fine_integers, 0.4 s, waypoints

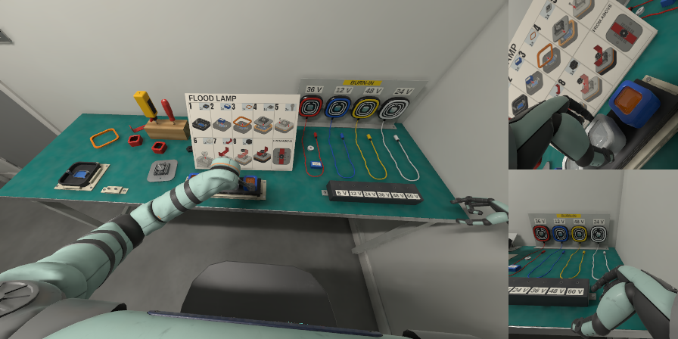R 359 -588 111, 22 66 -72, 95 -31 0, 34, tips 13 7 104, 12 70 105, 5 37 62. L 454 114 64, 0 13 -99, -100 -3 0, 32, tips 11 -8 104, 12 -68 105, 5 -38 53. Base. Camera 116 4 597, 59 5 -81, 7 -100 -1
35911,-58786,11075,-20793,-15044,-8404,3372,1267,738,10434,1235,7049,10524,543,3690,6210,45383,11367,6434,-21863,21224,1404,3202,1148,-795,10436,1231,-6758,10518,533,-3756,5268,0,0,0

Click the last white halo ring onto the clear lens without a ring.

35910,-58803,11036,-20801,-15054,-8403,3370,1285,746,10437,1238,7070,10525,545,3673,6148,45370,11234,6628,-21874,21234,1418,3684,1148,-488,10437,1211,-7109,10522,535,-3707,5299,1,3,1
